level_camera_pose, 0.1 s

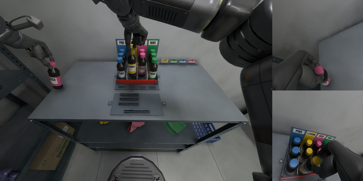R -20 188 425, -11 99 8, 48 -1 88, 13, tips 15 27 124, 15 65 125, 7 45 63, -10 43 56, -22 41 51. L -400 231 379, 0 100 0, 31 0 -95, 13, tips 15 -27 124, 16 -65 126, 6 -45 63, -10 -42 56, -22 -42 51. Base. Head 2 40. Camera 1289, 0 74 67, 100 0 0
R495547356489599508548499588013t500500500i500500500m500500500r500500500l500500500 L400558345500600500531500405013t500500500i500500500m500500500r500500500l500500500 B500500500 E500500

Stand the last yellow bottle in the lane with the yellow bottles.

R495551356489599508549499587000t501516496i503484495l501499501 L400558345500600500531500405000t502482495i502517495
